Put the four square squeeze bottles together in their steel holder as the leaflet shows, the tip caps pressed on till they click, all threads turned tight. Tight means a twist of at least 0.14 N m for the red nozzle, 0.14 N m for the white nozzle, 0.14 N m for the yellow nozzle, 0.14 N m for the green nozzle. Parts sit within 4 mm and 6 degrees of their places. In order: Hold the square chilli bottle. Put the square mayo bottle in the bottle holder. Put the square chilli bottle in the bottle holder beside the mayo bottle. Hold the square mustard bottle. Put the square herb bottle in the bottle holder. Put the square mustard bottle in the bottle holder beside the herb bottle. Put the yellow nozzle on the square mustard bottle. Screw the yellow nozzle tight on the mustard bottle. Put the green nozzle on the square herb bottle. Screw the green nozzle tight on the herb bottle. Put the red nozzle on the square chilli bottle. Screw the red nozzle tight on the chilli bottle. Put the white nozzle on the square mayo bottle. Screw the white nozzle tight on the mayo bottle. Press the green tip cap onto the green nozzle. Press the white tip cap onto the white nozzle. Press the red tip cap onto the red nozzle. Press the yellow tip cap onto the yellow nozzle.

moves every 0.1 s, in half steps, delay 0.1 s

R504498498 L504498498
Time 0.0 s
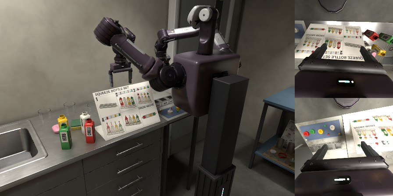C523 R525612604500600500417500445110e599529594 L464605548500600500417500444110e463522473

B501503502
B505510506
R500500497 B510519512
B514529518
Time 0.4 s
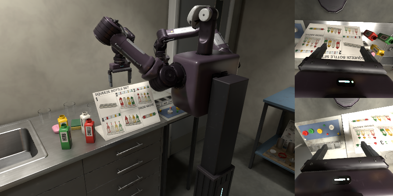C523 R522612603500600500417500444110e596529594 L462605546500600500418500443110e461522472

B517538524
B521545528
B524550532
L502498496 B525554534
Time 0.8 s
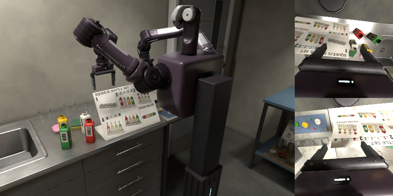C523 R493612595500600500422500437110e571529592 L437606534500600500422500437110e445522461

B525556535
B525556535
B525555535
B523552533
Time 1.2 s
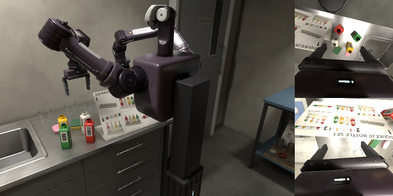C523 R455612581500600500429500429110e534529586 L406605514500600500429500429110e423522442

B521546529
B518539525
B515532520
B511524515
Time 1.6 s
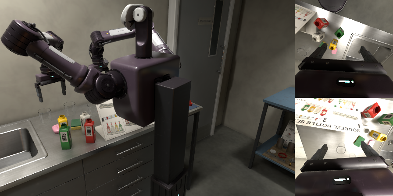C523 R425612565501600500436501423110e503529578 L382606494501600500436501423110e405522424

B507514509
hold
hold
hold
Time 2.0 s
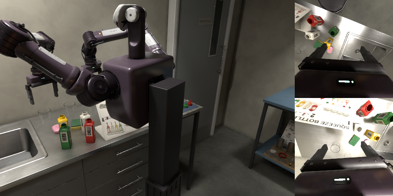C523 R418612561501600500437500422110e493529574 L377606489500600500437500422110e399522418

hold
hold
hold
hold
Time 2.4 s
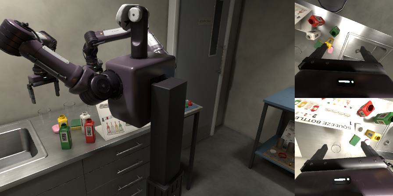C523 R419612562500600500437500422110e492529574 L378605490500600500437500422110e399522418

hold
hold
hold
L504498500
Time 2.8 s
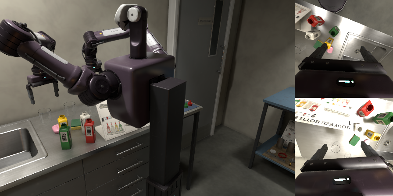C523 R419612562500600500437500422110e492529574 L378605490500600500437500422110e399522418

L499498494500498500500
L493496488501496502500
L489494483501494502500
L486492478504494503500e506498485
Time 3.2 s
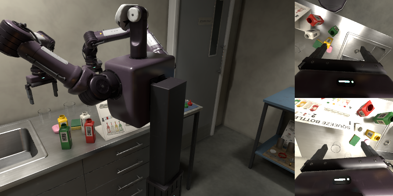C523 R419612562500600500437500422110e492529574 L376605488500600501439500421110e399522417

L485490472504492503500e511498478
L481490465504490503500e511500474
L478492460504488503500e509504467
L479492457506486503500e511506462
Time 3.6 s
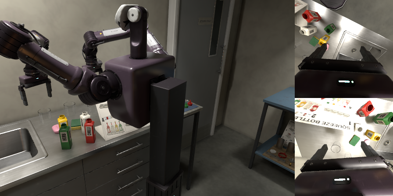C523 R419612562500600500437500422110e492529574 L372603482498600503445502417110e402522411

L480494452508484502500e514510458
L481496449507484501500e514512456
L484500450509484500500e514518456
L489504451511484499500e515524453
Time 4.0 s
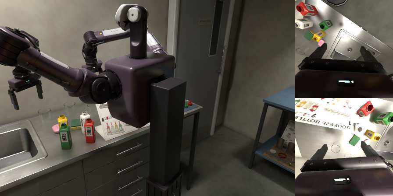C523 R419612562500600500437500422110e492529574 L366603469496599510456508410110e406526397

L494510453510486497500e514528451
L499514457511486496500e512534452
L503520464515486494500e511542453
L511528474517490493500e509548458
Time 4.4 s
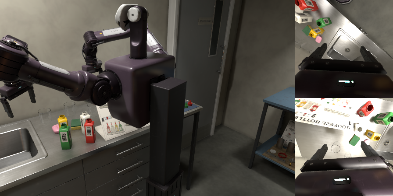C523 R419612562500600500437500422110e492529574 L365606460498598520467519408110e410535385

L517532486516494491500e506554460
L524534498518496490500e501558470
L531538510517498489500e497562474
L536540524517502489500e490566482
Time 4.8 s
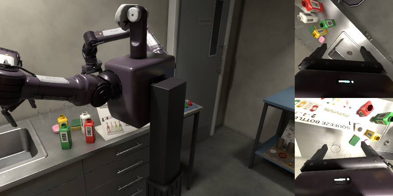C523 R419612562500600500437500422110e492529574 L368613459504595532471532410110e411545378

L544538538518506488500e485572490
L550534550518512488500e478574498
L556530560518516490500e472574511
L563524568516520491500e468574520
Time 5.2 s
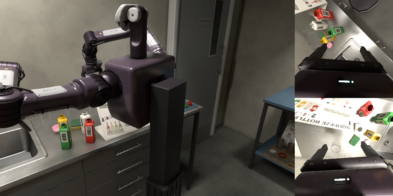C523 R419612562500600500437500422110e492529574 L377622468515589544469546417110e408560375

L569518576515524494500e462570530
L575514578513526495500e459562538
L579506577511530496500e456548549
L579502573509532500500e454536557
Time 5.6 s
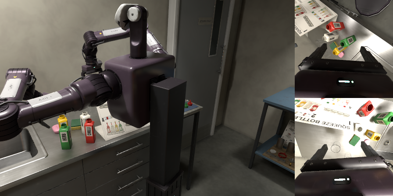C523 R419612562500600500437500422110e492529574 L392626485528583549457556429110e401574381

L582500566508534502500e453528565
L582500558506534506500e455516568
L582500549503536510500e460504568
L579500539500536512500e462492571
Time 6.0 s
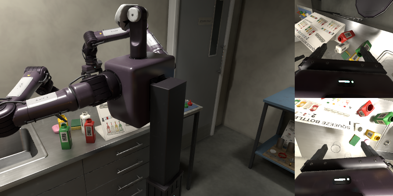C523 R419612562500600500437500422110e492529574 L409626499538581544439558446110e391580394

L573504528498534513500e464480572
L565508519497532515500e470474569
L555510508495532519500e476468568
L546512500493532520500e478460567
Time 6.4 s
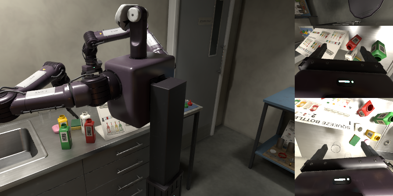C523 R419612562500600500437500422110e492529574 L424628505539587532421549463110e384576409

L537514496493528520500e485458561
L526516490491524521500e489454554
L518516483489524522500e495448553
L508516482491522521500e499452544
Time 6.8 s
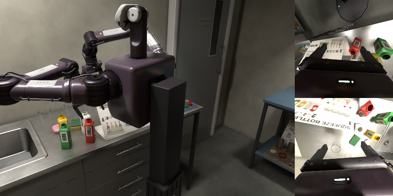C523 R419612562500600500437500422110e492529574 L431632504530594518408533478110e381566422

L501516481491518521500e504452541
L496514480491516521500e507452537
L491512480491514521500e508458535
L489508481492512518500e509462529
